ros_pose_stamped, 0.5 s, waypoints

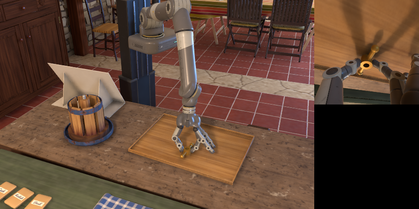R 631 -341 37, 17 -23 -96, 82 57 1, 27, tips 0 -27 175, 30 120 161, 0 23 178, -30 116 164. Base. Camera 1410 -1296 957, -62 61 -49, 71 71 -2
pose: {position: {x: 0.6307, y: -0.3413, z: 0.0369}, orientation: {x: 0.458, y: 0.877, z: -0.065, w: 0.130}}
gripper: {position: 0.0269}
thumb: {thumb_x: 0.0000, thumb_y: -0.0268, thumb_z: 0.1755}
index: {index_x: 0.0303, index_y: 0.1200, index_z: 0.1610}
middle: {middle_x: 0.0000, middle_y: 0.0235, middle_z: 0.1777}
ring: {ring_x: -0.0303, ring_y: 0.1162, ring_z: 0.1642}
base: {forward: 0.0000, left: 0.0000, turn_left: 0.000}

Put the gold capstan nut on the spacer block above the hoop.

pose: {position: {x: 0.6298, y: -0.3418, z: 0.0678}, orientation: {x: 0.465, y: 0.874, z: -0.065, w: 0.130}}
gripper: {position: 0.0119}
thumb: {thumb_x: 0.0000, thumb_y: -0.0048, thumb_z: 0.1675}
index: {index_x: 0.0303, index_y: 0.1054, index_z: 0.1709}
middle: {middle_x: 0.0000, middle_y: -0.0095, middle_z: 0.1637}
ring: {ring_x: -0.0303, ring_y: 0.1090, ring_z: 0.1695}
base: {forward: 0.0000, left: 0.0000, turn_left: -0.001}
